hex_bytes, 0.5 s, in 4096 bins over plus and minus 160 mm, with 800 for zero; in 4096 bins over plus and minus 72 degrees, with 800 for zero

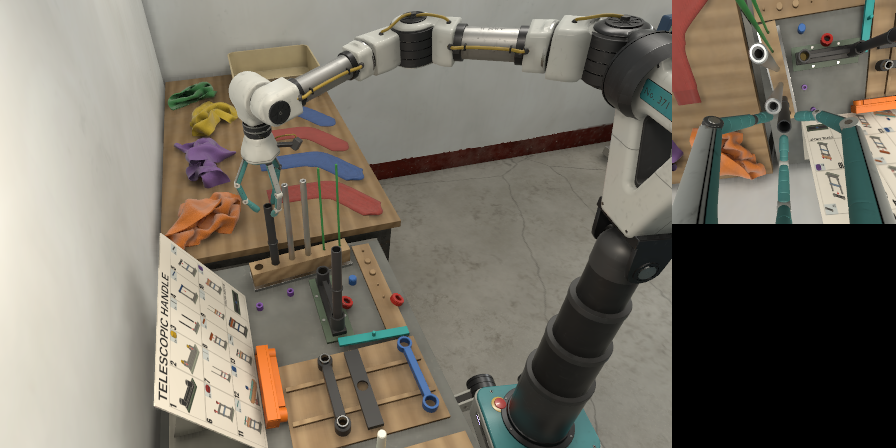R -176 706 889, -1 100 0, -39 0 -92, 38, tips 0 -26 199, 22 12 199, -22 12 199. Base. Camera 951, -1 65 76, 100 2 0

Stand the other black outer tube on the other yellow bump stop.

8017FF8078048057FEE0280087780079C7C980186A7C6801800800800
